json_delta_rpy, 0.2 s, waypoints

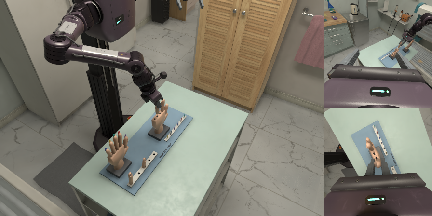R 496 -254 245, 13 31 -94, 92 -38 0, 17. L 416 217 518, 64 -64 -41, -69 -72 5, 110. Base. Camera 968 -987 1107, -36 60 -71, 86 52 0

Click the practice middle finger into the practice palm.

{"right": {"position": {"x": -5.6, "y": 11.4, "z": 5.3}, "rotation": {"roll": 0.0, "pitch": 0.1, "yaw": 16.5}, "grip": 0.00}, "left": {"position": {"x": 0.3, "y": 0.7, "z": 0.1}, "rotation": {"roll": 0.0, "pitch": -0.1, "yaw": 0.0}}, "base": {"forward": -0.2, "left": -0.3, "turn_left": 0.0}}
